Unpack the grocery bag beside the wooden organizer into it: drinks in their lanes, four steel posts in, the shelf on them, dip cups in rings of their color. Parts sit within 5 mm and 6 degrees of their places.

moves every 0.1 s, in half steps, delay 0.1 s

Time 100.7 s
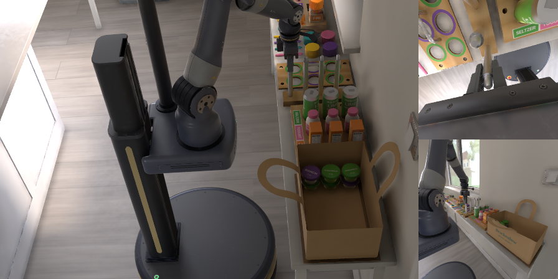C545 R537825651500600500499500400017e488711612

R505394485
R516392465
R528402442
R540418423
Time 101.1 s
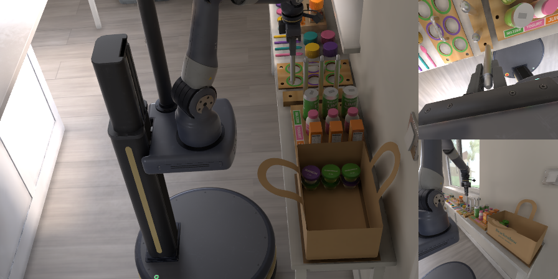C545 R541800644500600500499500400017e478705601

R548436411
R551452402500500500500
R552462399
R548472404
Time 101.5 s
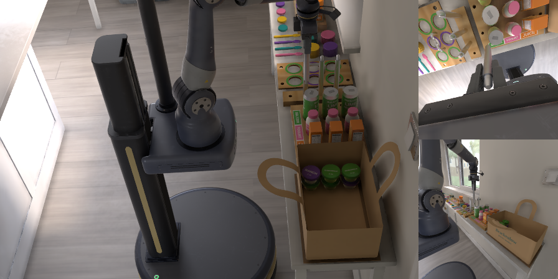C545 R552789624500600501499501400017e477704594

R542482417
R532488437
R526492450
R533494441
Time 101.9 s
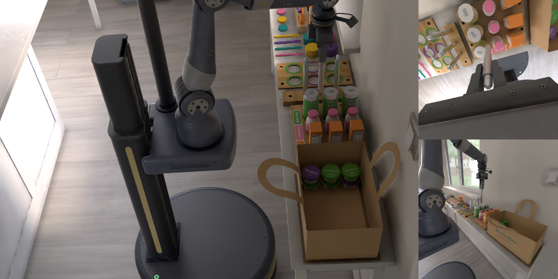C545 R560786609500600500499500400017e480704592

R542494422
R549498406
R555506396
R555522396
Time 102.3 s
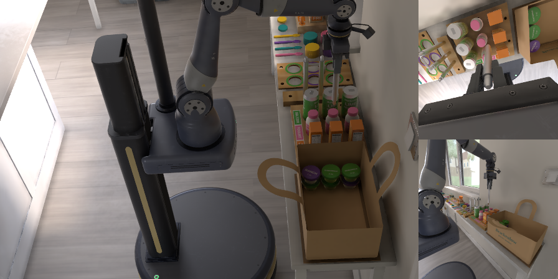C545 R571786589500600500499500400017e489707587

R550540403
R542566422
R529588443
R515602470500500500500
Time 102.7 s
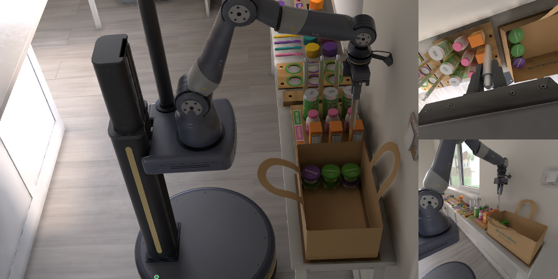C545 R580800571500600500499500400017e501713581

R504606491
R498582501
R497554502
R496526500
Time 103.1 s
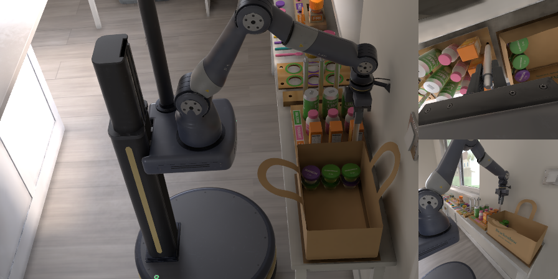C545 R581818570500600500499500400017e508717580

hold
hold
hold
R500498500
hold
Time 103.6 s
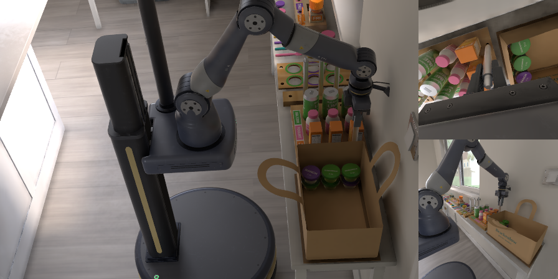C545 R581819570500600500499500400017e508718580

R498500501
R498504501
R498510501
R497516499
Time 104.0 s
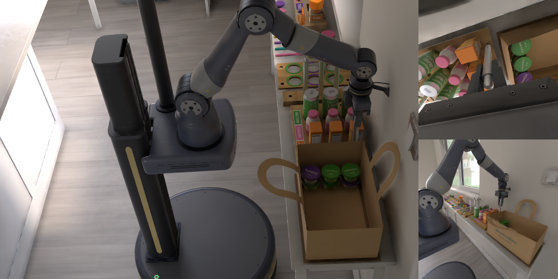C545 R581820570500600500499500400017e509718580

R497520499
R499522498
R499524498
R499524498
